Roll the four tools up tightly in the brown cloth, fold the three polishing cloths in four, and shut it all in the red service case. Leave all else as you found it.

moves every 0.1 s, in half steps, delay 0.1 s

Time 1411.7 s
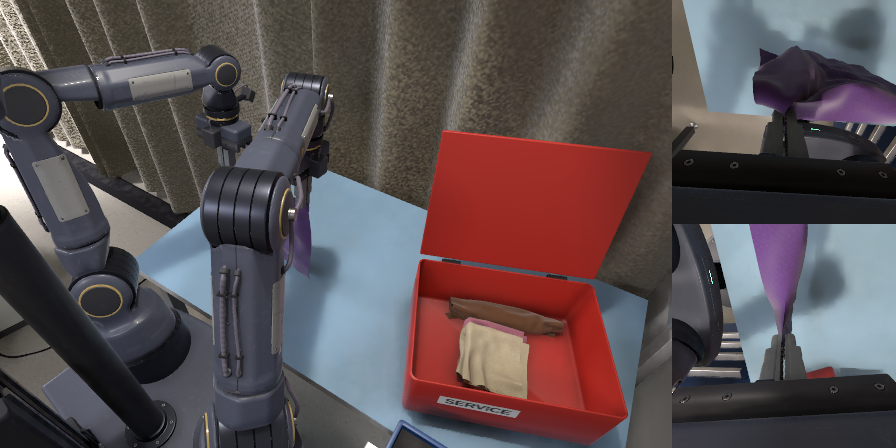C546 R486649407493599488553514583002e478585335 L444649431493599489585500447002e383582392

R509478435500500500500 L509478435
R509484435 L507484436
R507490438 L505490438
R504494442502500500500 L505494444502500500500
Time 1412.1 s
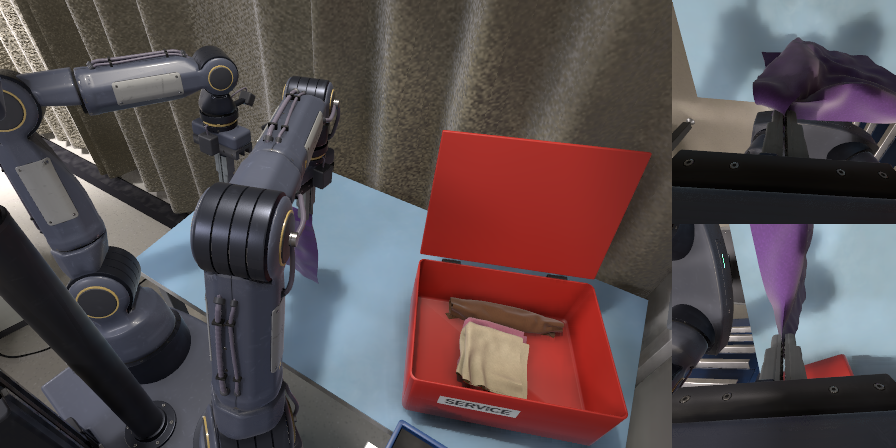C546 R488646394493599488553514583002e480581323 L446645418493599489585500447002e379583390

R504496451 L504498453
R503498461 L501500461
R501500473 L499500474
R499500482 L499498482
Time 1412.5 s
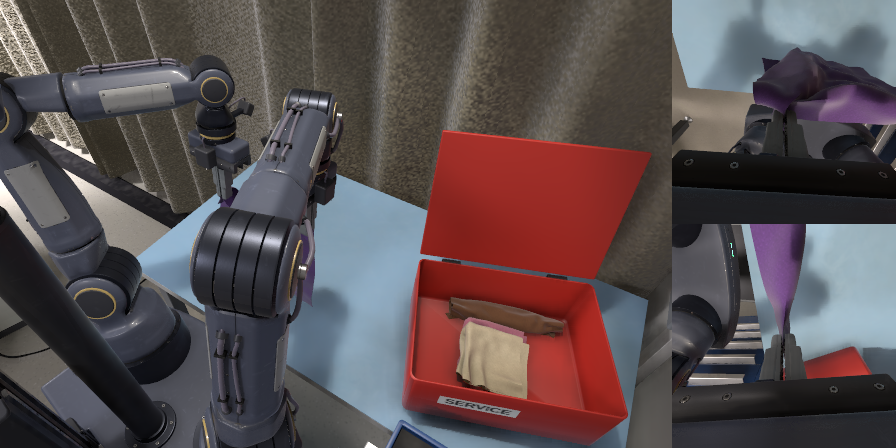C546 R489645385493599489554513583002e482580314 L447645409493599489585500447002e377583389

R498498490
hold
hold
hold
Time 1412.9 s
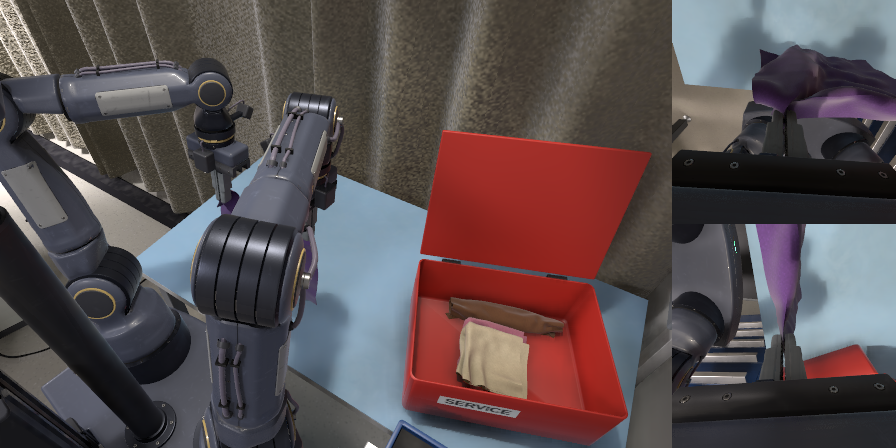C546 R489645384493599489554513583002e483580313 L447645408493599489585500447002e376583389

hold
hold
hold
L497500496
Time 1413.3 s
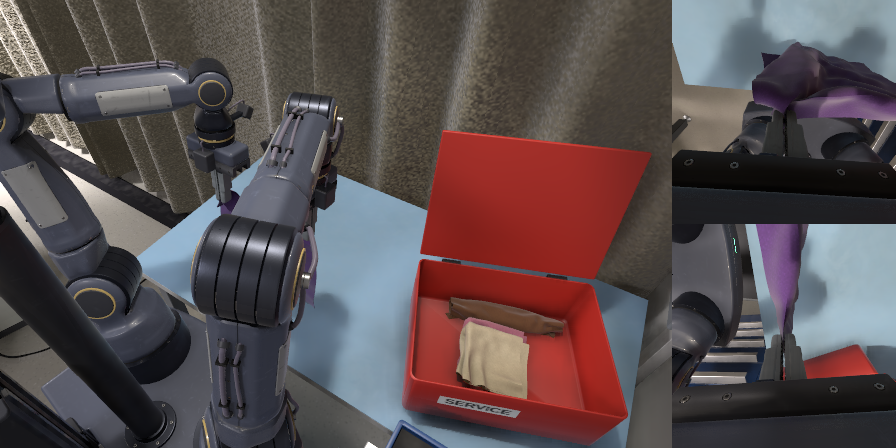C546 R489645384493599489554513583002e483580313 L447645408493599489585500447002e376583389

R498498498
hold
L500498498
hold
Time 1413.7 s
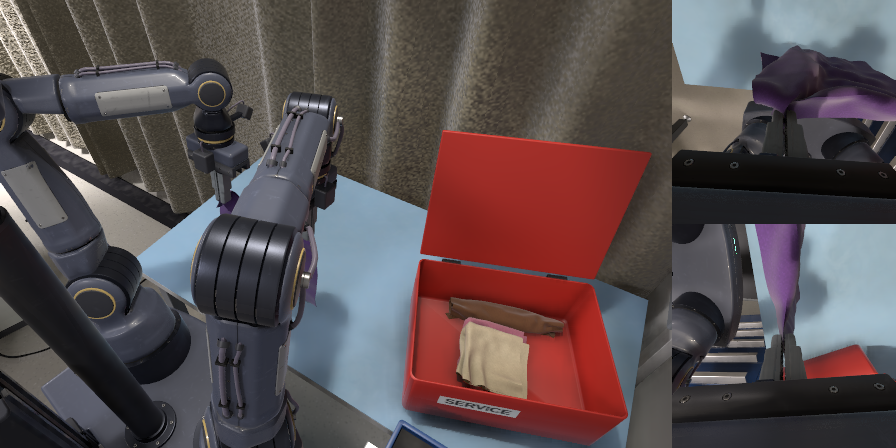C546 R489645384493599489554513583002e482580313 L446645408493599489585500447002e376583389

hold
R499500496
L498500498
R501498496 L496500499
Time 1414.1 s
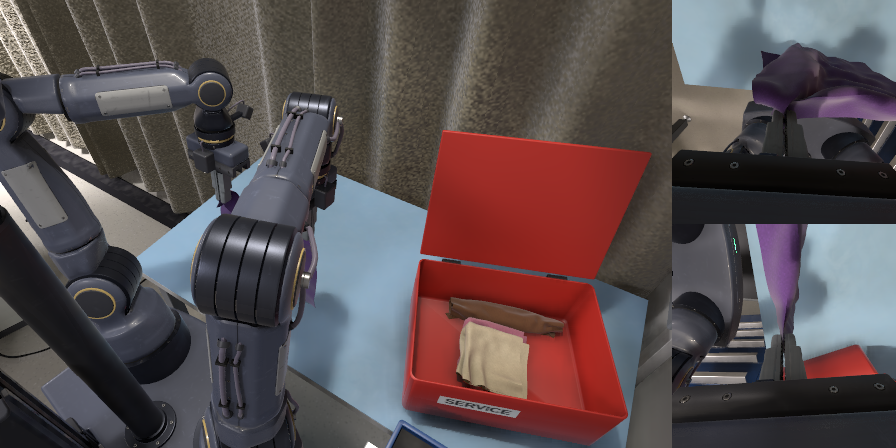C546 R489645384493599489554513583002e483580313 L447645408493599489585500447002e376583389

R503498495 L496498501
R503498495 L496498501
R503500495 L496498501502502500500
R503498495502498500500
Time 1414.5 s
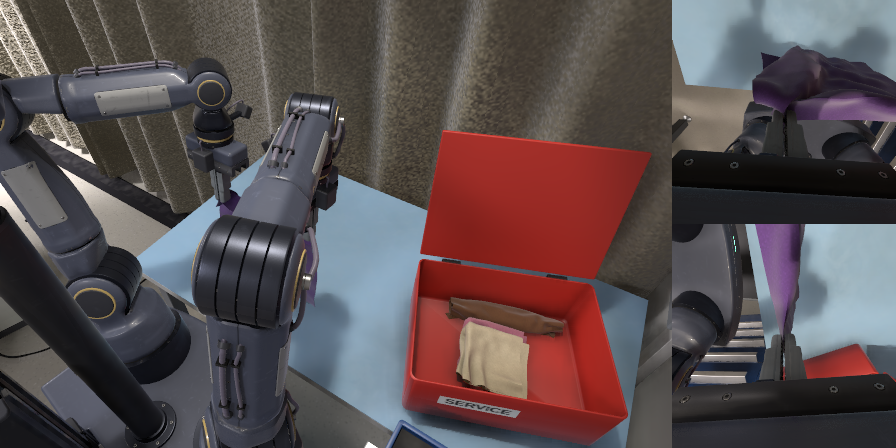C546 R490645383493599489554513583002e483580312 L446645408493599489585500447002e376583389

R503498495 L496498499
R501498496
R501500496 L496500501
R503498495 L496500501
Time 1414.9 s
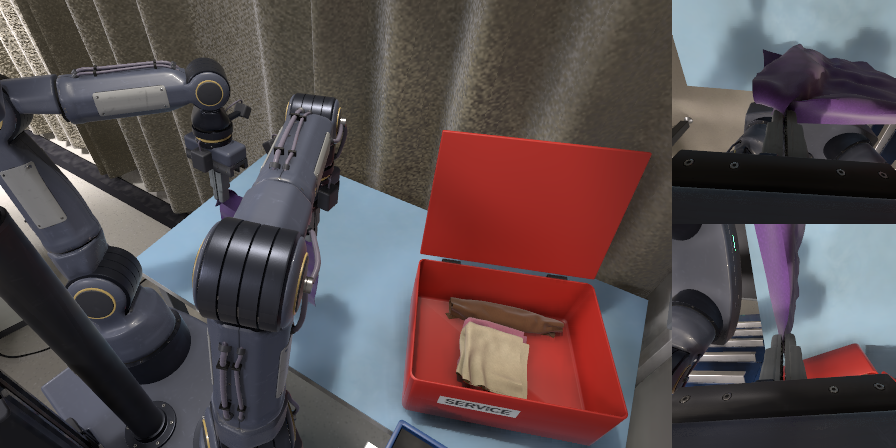C546 R490645383493599490553512584002e483580312 L445645409493599490584500446002e375583389

R503498495 L496498501
R498500498 L500498498
R498500498
hold
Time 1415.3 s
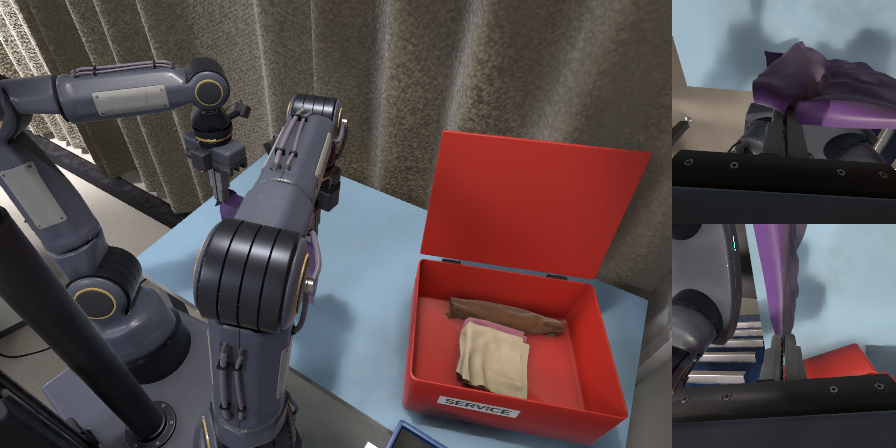C546 R490645383493599490553512584002e483580311 L445645409493599490584500446002e375583389

hold
hold
hold
hold
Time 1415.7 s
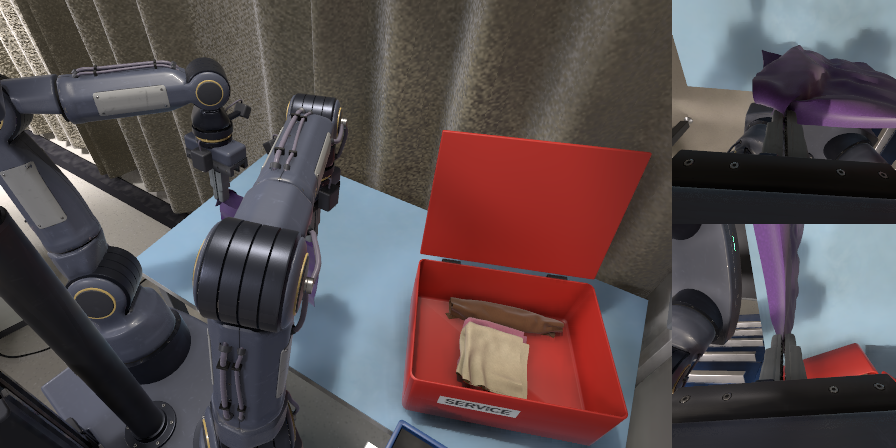C546 R491645383493599490553512584002e483580312 L445645409493599490584500446002e375583389

hold
hold
hold
hold
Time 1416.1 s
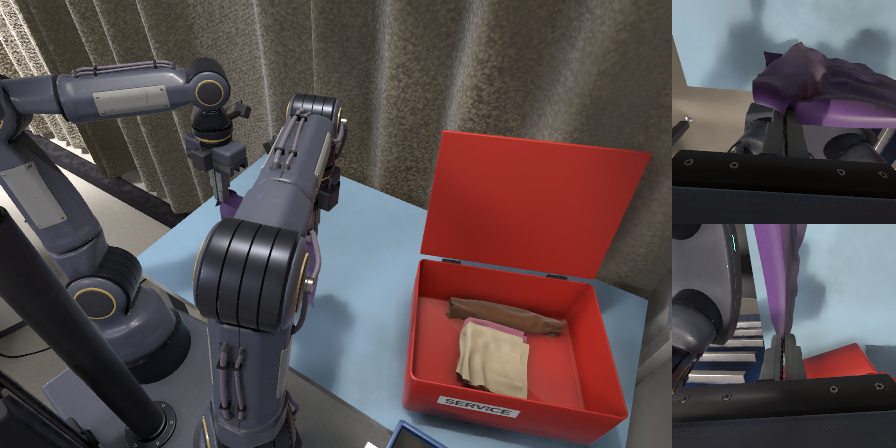C546 R491645383493599490553512584002e483580312 L445645409493599490584500446002e375583389

hold
hold
hold
hold
hold
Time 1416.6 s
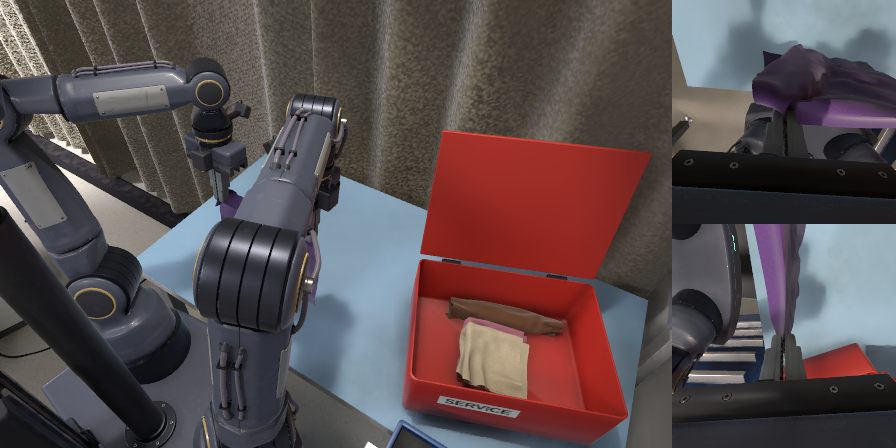C546 R491645383493599490553512584002e483580312 L445645409493599490584500446002e375583389

hold
R495500495500500498500 L493500495
R489502494 L489502494
R480506491 L480506491502500498500
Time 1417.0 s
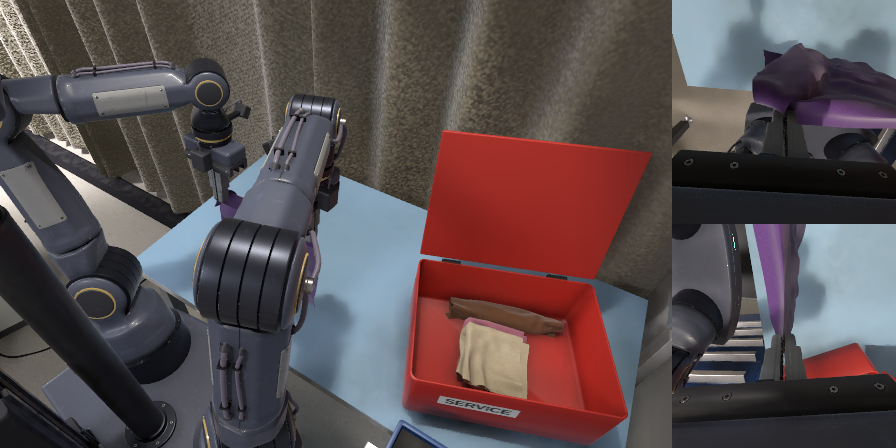C546 R490645383494599490553512584002e483580311 L444645408493599490584500446002e374583389

R472508491 L474508490
R466512490502500500500 L465512488
R461512488504500497500 L461514486502500500500
R463514488 L463516486
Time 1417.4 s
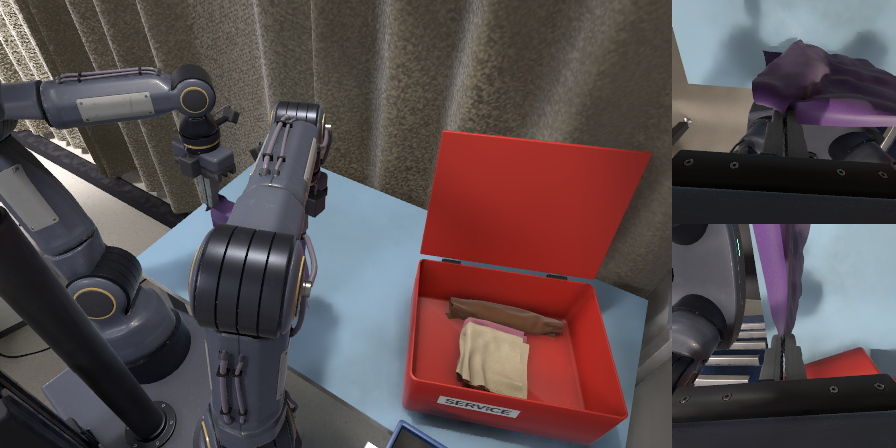C546 R483648381495599491553511584002e483579309 L438648407495599491584500446002e367585387

R465516488 L467516487504500499500
R470518491504498499500 L472518491504500497500
R474518492 L474518492504500497500
R481516497504500499500 L481516497
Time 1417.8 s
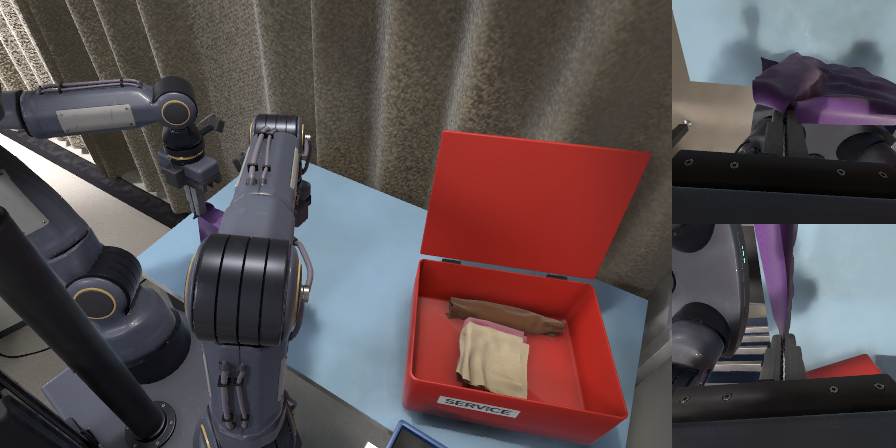C546 R477652379496600493553508584002e482579306 L432652405496600493584499447002e360588385

R490512504 L490512502502500500500
R500512510 L500512510
R506510513 L505510515
R511508518 L511508518
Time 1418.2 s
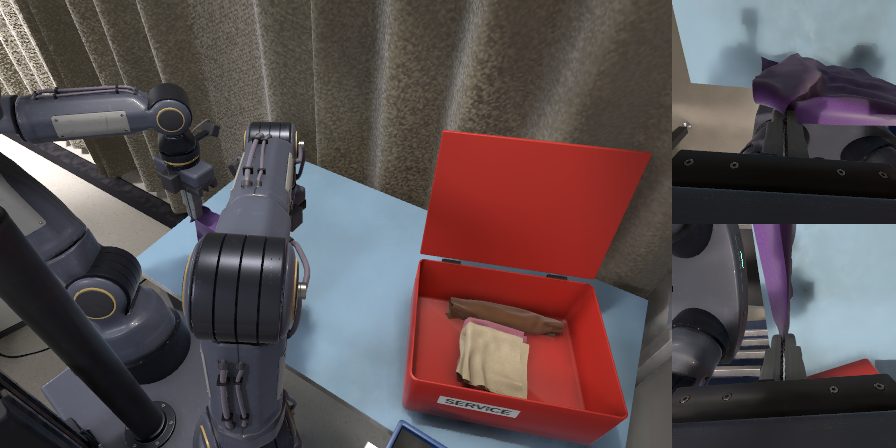C546 R476654381496600493553508584002e482579309 L431654407496600494585500447002e360587385

R514506520 L514506520500500500500
R514506520498500500500 L514506520
R514506520 L514506520498500502500
R514506520 L514506520
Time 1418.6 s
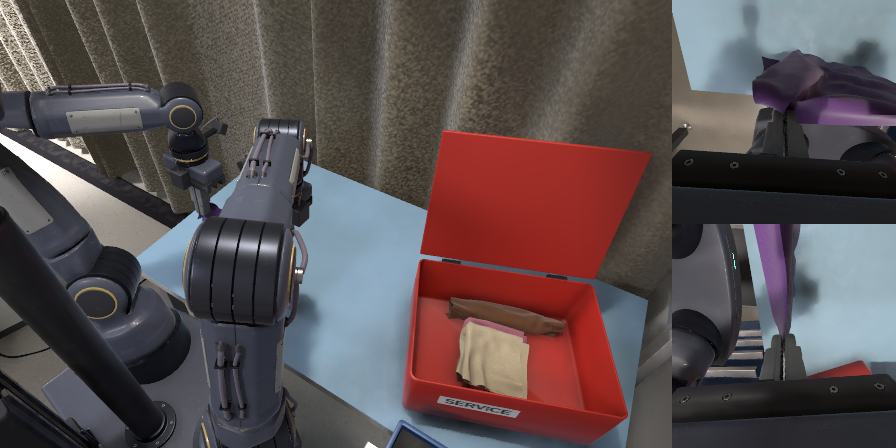C546 R479656386496600492553509584002e480580314 L434656411496600493585500447002e365586386

R514506520 L514506522
R514506520 L514506520500500500500
R514506520498500500500 L514504520
R514506520 L514506520498500500500
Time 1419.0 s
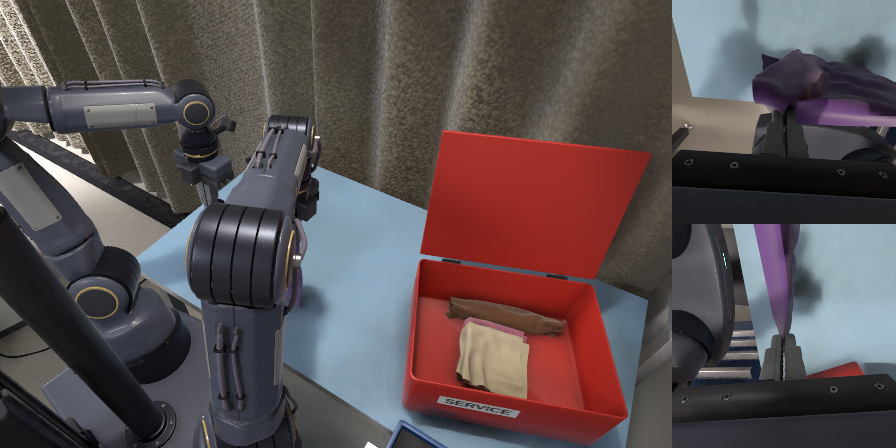C546 R482657390496600492553509584002e480580318 L437657415495600492585500447002e369584387

R514508520498500502500 L514508520
R513510518 L513510518498500502500
R513510518498500502500 L511510516498500502500
R511510518e491508532 L511510518498500502500
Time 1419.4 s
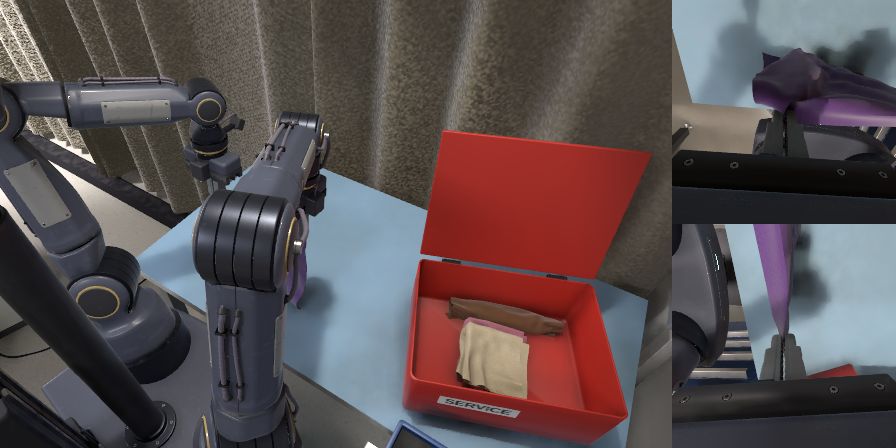C546 R485659395494599490553511584002e480582325 L440659420494599490585500447002e376583390

R511512516496498501500 L511510518498500500500
R511512516496498501500 L513510518496500503500
R513512518496500503500 L513512518
R513512518 L513512516498500502500
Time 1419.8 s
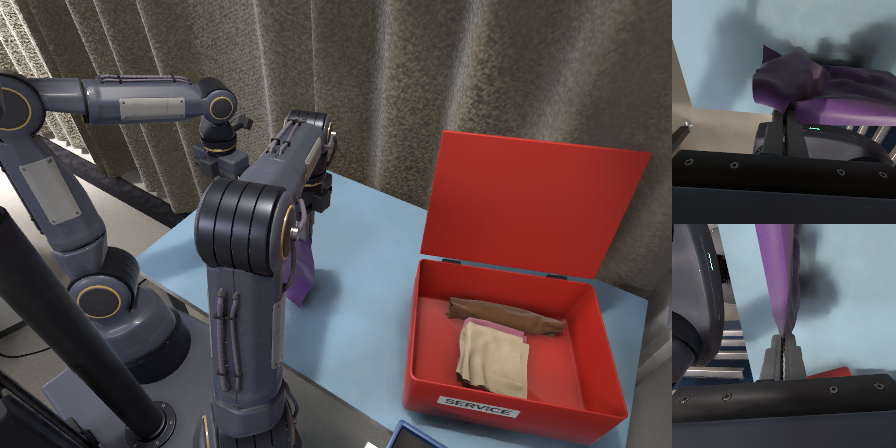C546 R488662399493599487553514584002e479583331 L443662425492599488585500447002e383583392

R513512516498500502500 L511512516498500500500
R511510514498500502500 L509510515496502501500
R508506513498500502500 L508508513
R506504509498500500500 L508504509498500502500
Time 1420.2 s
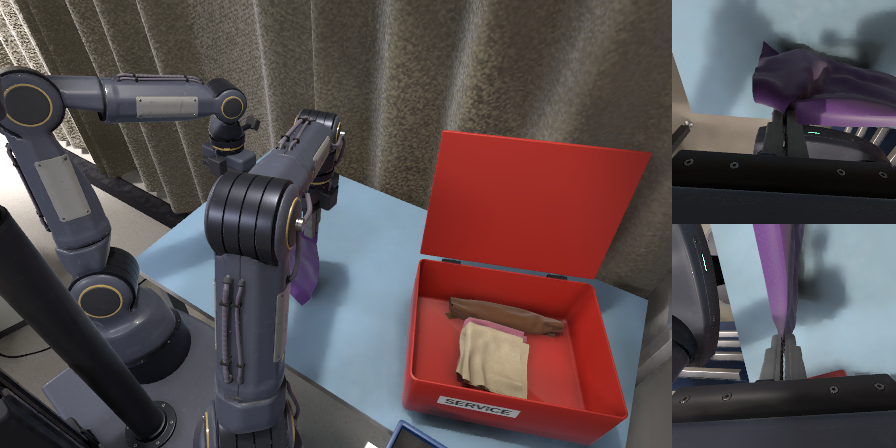C546 R490664403491599486553516583002e480585337 L445664428492599486584499446002e388583394

R503502504 L505502503
R502502500
hold
L500498498
